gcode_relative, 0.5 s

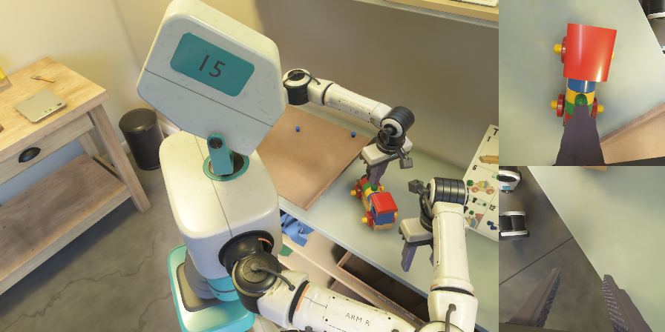R 449 -234 130, 0 0 -100, 98 -22 0, 60. L 506 55 117, -1 18 -98, -100 -4 1, 0. Base. Camera -5 -581 987, 15 69 -70, 94 -32 -12

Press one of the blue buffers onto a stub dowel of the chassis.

T2 G91 G1 X0.2 Y-0.5 Z6.4
